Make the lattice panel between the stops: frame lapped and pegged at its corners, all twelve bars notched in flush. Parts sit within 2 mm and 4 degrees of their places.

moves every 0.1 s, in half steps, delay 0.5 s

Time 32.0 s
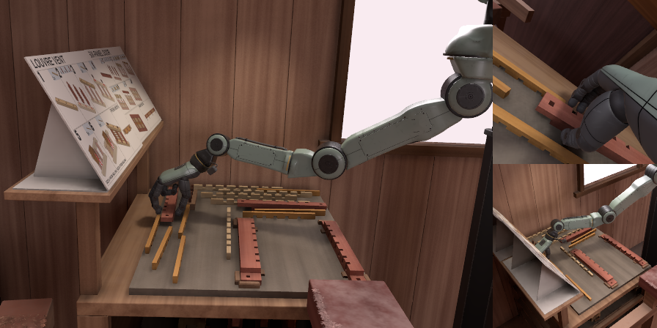C515 R446637612486599500401486495042t519526649i531586650m508586650r487548575e568587598

R496454550500498500500t501496500i500504500m500504500
R495482578500496500500
R496502573498496501500t500498500
R498514549
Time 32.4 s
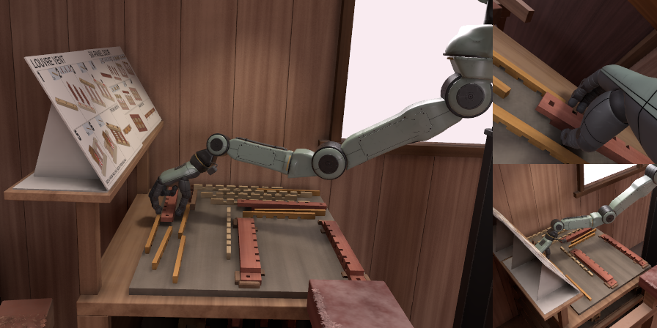C515 R447636612486599500401486495042t519526649i531586650m508586650r487549579e568587598

R499512522
R499502504
hold
hold
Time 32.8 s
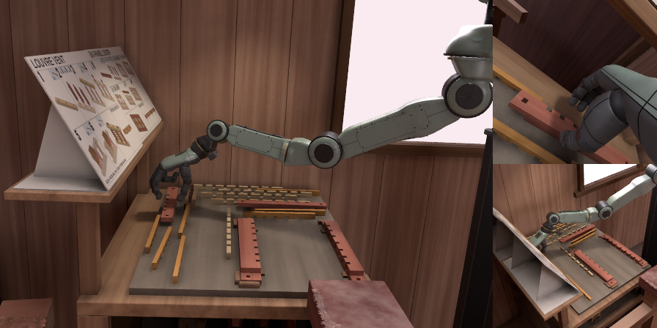C515 R445629625486599499401486493049t520522649i531590650m508590650r487549579e565578606

hold
hold
R500516500
R500530500
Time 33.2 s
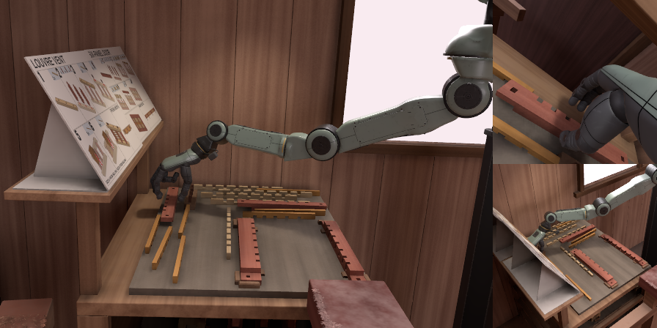C515 R445630628486599499401486493049t520522649i531590650m508590650r487549579e564576608

R500532500
R500526500
R500514500
R500504500
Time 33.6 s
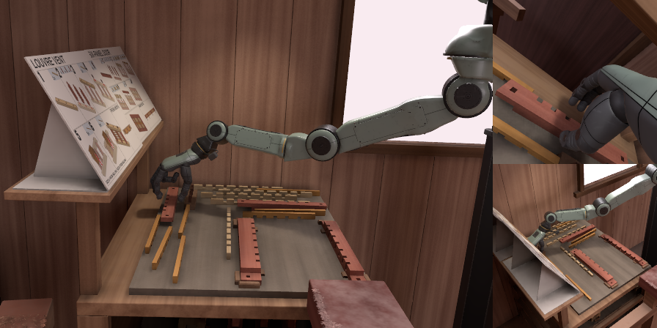C515 R445632628486599499401486493049t520522649i531590650m508590650r487549579e564576608

hold
Rt500502500i500498500m500498500
Rt500506500i500495500m500495500
Rt500505500m500495500
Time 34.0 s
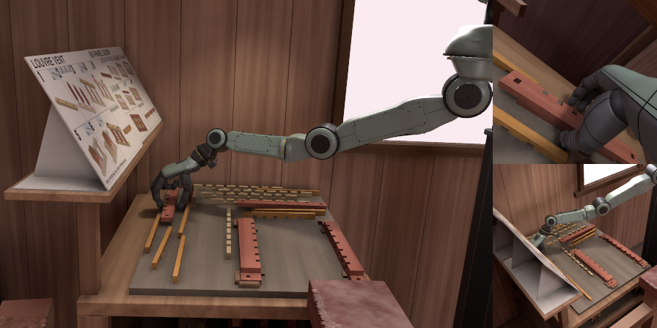C515 R445637628486599499401486493049t520522649i531590650m508590650r487549579e564575608

Rt500504500i500495500m500495500
Rt500504500i500495500m500495500
Ri500495500m500495500
Rt500504500i500495500m500495500
Rt500499500i500499500m500499500
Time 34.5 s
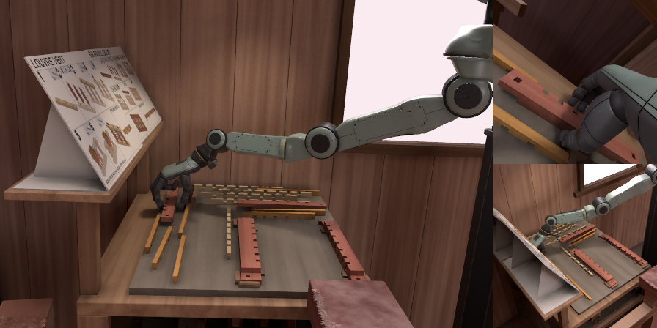C515 R445637628486599499401486493045t520524649i531588650m508588650r487549579e563575608

Rt501512497i499494498m500494497r500500499
Rt502525493i499489497m500489496r500500496
R502496499t503534488i498484495m499485493
R508474497500496500500t503532489m499485494r500500496
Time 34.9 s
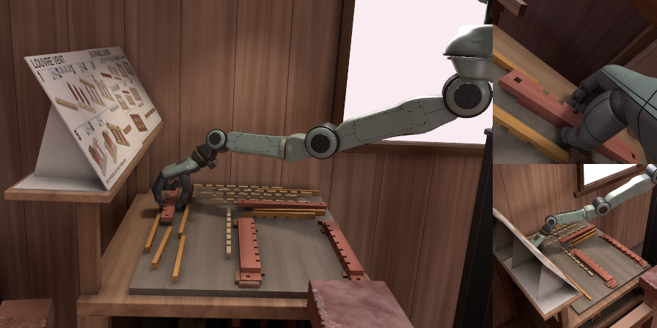C515 R445637628486599499401486493034t520529649i531582650m508582650r487549579e563575608

R516452497500492500500t503533489i498484495m499484494r500500497
R530440494500486500500t503532489r500500497
R542438492500482500500r500501497
R538450493499484498500
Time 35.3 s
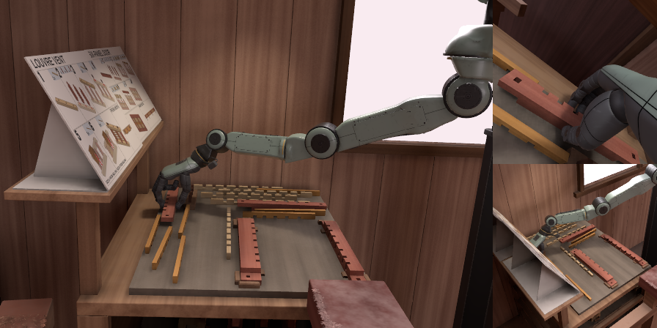C515 R445637628486599499401486493030t520531648i531580650m508580649r487549576e564575608

R528466495499488498500r500501497
R514482497499492498500
Rr500501497
hold
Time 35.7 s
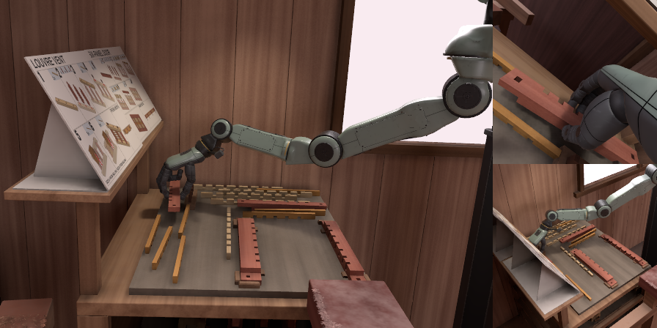C515 R451626627486599498402485483029t520532648i531580649m508580649r487549572e568583608

hold
R502496499r500501499
R502490499
R500482500e500486500
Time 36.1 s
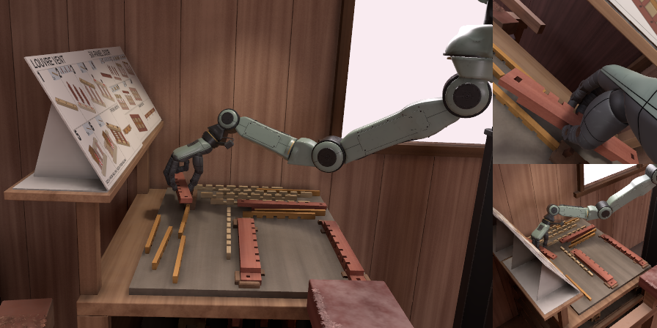C515 R455621626487599497404486477029t520532648i531580649m508580649r487550569e570585609

R499472498e502472499
R499464498e502464499
R502458499e500462500
R500450500e500460500
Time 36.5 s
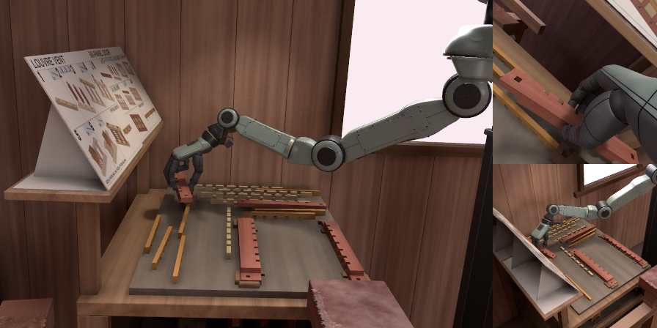C515 R455621626487599497404486477029t520532648i531580649m508580649r487551568e569584609

R500456500e500462500
R500462500e500464500
R500466500e502466499
R500466500e502466499
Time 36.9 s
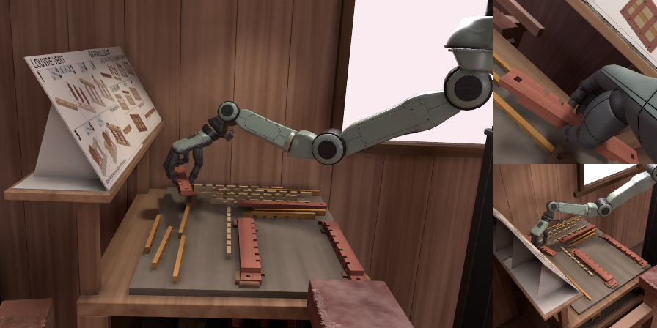C515 R455613626487599497404486477029t520532648i531580649m508580649r487552567e569577609

R502462499e502464499
R502462499e502462499
R500460500e500460500
R500460500e500462500
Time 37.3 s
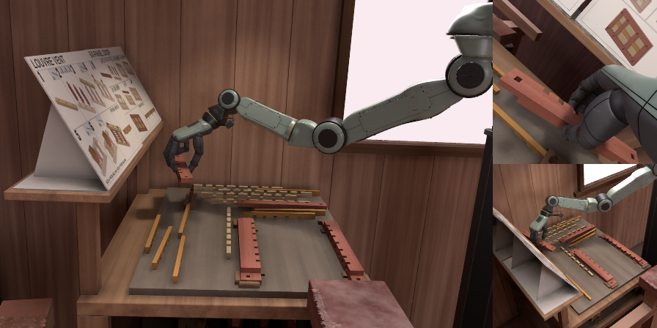C515 R455605626487599497404486478029t520532648i531580649m508580649r487552567e569571609

R500460500e500464500
R500462500e502464499
R500462500e502464499
R500466500e502464499
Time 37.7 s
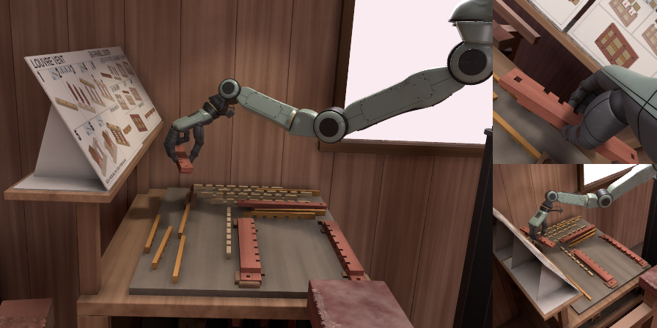C515 R455597626487599497404486477029t520532648i531580649m508580649r487552567e569563609

R502462499e502464499
R502460499e502462499
R500458500e500460500
R500462500e500462500
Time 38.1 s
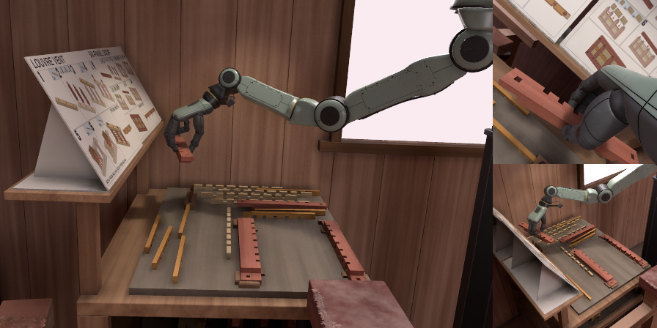C515 R455587626487599497404486478029t520532648i531580649m508580649r487552567e569552609

R500464500e502464499
R500464500e502464499
R500462500e500464500
R500462500e500466500
